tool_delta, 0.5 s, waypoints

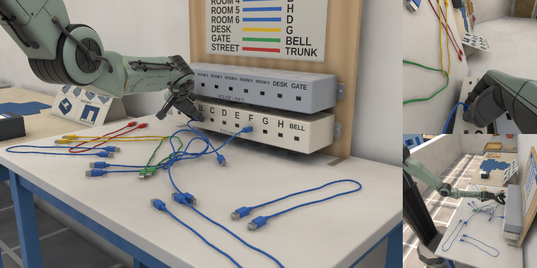R -26 289 1218, 51 71 49, -54 -18 82, 6, tips 15 34 149, 23 65 151, 8 54 76, -13 51 67. Base. Camera 366, 0 27 96, 100 2 0

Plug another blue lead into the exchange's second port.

R495506464502502501513t504493500i498516499m500497507r500497508 B500500500
